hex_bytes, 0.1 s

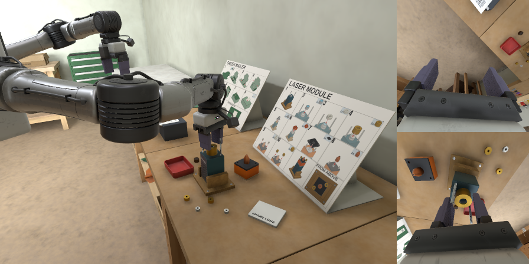R 19 349 708, 0 100 0, -70 0 -71, 41. L -324 165 999, 0 100 0, 77 0 -63, 94. Base. Camera 495, -2 40 91, 100 6 0

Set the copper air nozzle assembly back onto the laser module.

8437AC74180380077DA95800800800800800800000800800800
